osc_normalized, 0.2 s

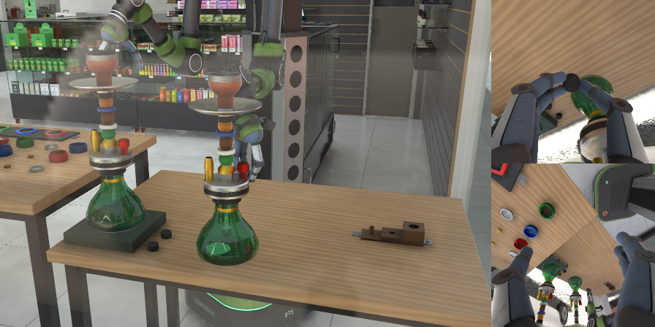R 466 -122 1062, 2 17 -98, -100 9 0, 126, tips 0 -72 145, 12 71 146, -12 71 147. L 455 534 858, 0 0 -100, 11 99 0, 18, tips 0 17 145, 12 -18 146, -12 -18 147. Base. Camera 1227 1457 1277, -61 -73 -31, -77 64 0

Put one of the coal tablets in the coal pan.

[0.000, 0.000, 0.000, 0.000, 0.000, 0.000, -1.00, 0.000, 0.000, 0.000, 0.000, 0.000, 0.000, 0.000, 0.000, 0.000, -0.075, 0.098, 0.282, 0.001, -0.006, 0.001, 0.94, 0.000, 0.000, 0.000, 0.000, 0.000, 0.000, 0.000, 0.006, 0.000, 0.000, 0.000, 0.000]
